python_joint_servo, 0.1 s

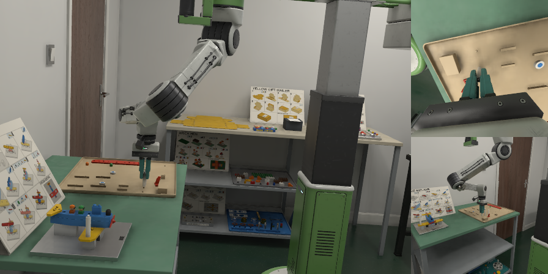R joints -68 62 126 120 -47 -78 20, 568 -25 56, 0 0 -100, 100 6 0, 11. Torso joints 608. Base. Camera 383 1546 528, -2 -98 -20, -100 0 7
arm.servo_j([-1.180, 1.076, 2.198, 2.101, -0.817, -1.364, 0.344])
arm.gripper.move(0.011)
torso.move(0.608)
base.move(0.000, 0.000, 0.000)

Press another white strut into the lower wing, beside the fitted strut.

arm.servo_j([-1.177, 1.117, 2.141, 2.181, -0.872, -1.426, 0.318])
arm.gripper.move(0.000)
